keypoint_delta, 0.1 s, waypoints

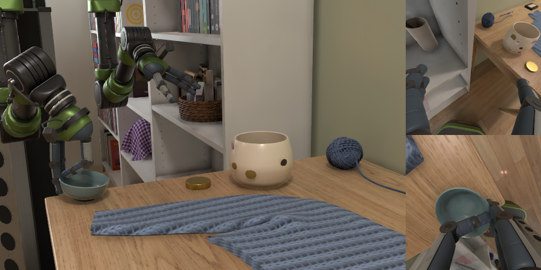R -270 315 937, 0 100 0, -99 0 16, 0, tips 0 20 128, 12 30 157, -12 31 157. L -55 201 1291, 72 65 -25, -33 0 -95, 126, tips 0 87 139, 12 -85 140, -12 -85 140. Camera 350, -1 24 97, 100 3 0

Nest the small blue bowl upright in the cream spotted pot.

R543460515498499486488498481t500511491i504484499m498483499 L499501498504498502501498503t500500500i500499500m500500500
